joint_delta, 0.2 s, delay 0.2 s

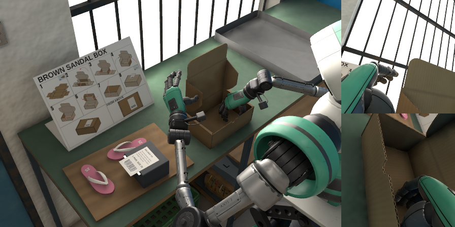R joints 25 39 -39 116 40 -70 -4, 439 -101 840, 4 -11 -99, 65 75 -6, 35, tips 15 22 124, 21 72 125, 4 72 126, -13 72 122, -27 75 109. L joints 23 48 -37 109 39 11 57, 535 74 1041, 38 -90 -21, -73 -15 -67, 95, tips 17 7 123, 21 -103 125, 4 -103 126, -12 -104 122, -28 -101 104. Torso joints 278. Base. Camera -190 792 1867, 54 -48 -69, -66 -75 1

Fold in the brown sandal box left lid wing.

R500496492486497497497507t500499500i501514501m500500500r500500500l500500500 L671478325353401722595497t501497501i500501500m500500500r500501500l500500500 B500500500
